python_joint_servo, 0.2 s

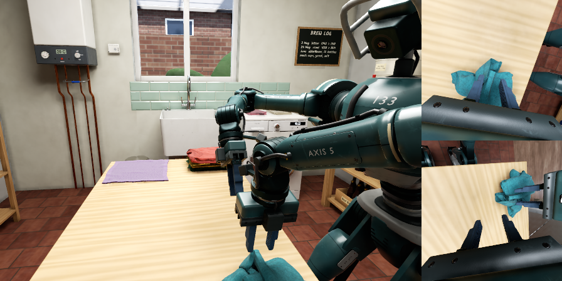R joints 91 37 -93 106 -77 58 -117, 432 -19 937, -1 52 -85, -3 85 52, 44. L joints 109 40 -121 112 102 -59 -23, 417 130 887, 1 -17 -98, -100 -3 0, 34. Torso joints 353. Base. Camera 588 562 1230, -14 -96 -26, -99 14 1
right.servo_j([1.584, 0.650, -1.631, 1.854, -1.340, 1.013, -2.042])
right.gripper.move(0.044)
left.servo_j([1.909, 0.699, -2.106, 1.963, 1.772, -1.028, -0.404])
left.gripper.move(0.034)
torso.move(0.353)
base.move(0.000, 0.000, 0.000)

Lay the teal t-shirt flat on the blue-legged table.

left.servo_j([1.878, 0.685, -2.134, 1.954, 1.735, -0.986, -0.395])
